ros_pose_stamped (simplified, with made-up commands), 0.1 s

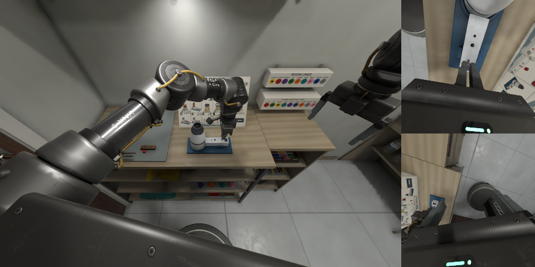R 485 -310 341, 0 0 -100, -73 -69 0, 110. L 597 -4 85, 0 0 -100, 98 22 0, 8. Base. Camera 126 16 640, 64 14 -76, 21 -98 0
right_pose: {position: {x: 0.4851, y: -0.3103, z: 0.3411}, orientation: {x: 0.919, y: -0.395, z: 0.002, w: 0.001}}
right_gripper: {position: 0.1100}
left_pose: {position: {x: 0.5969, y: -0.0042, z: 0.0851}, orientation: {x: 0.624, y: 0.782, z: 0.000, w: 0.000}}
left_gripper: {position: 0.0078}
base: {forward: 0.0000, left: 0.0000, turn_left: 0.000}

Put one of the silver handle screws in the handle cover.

right_pose: {position: {x: 0.4849, y: -0.3100, z: 0.3412}, orientation: {x: 0.919, y: -0.395, z: 0.002, w: 0.001}}
left_pose: {position: {x: 0.5970, y: -0.0039, z: 0.0829}, orientation: {x: 0.624, y: 0.782, z: 0.001, w: 0.001}}
left_gripper: {position: 0.0052}
base: {forward: 0.0001, left: 0.0000, turn_left: 0.000}
